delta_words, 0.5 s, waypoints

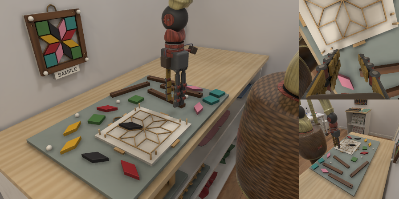R 73 377 727, 0 100 -1, -56 0 83, 44. Base. Camera 477, -2 46 89, 100 4 0

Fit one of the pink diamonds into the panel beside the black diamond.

R right 99 down 17 away 50 ccw 17 B500500500
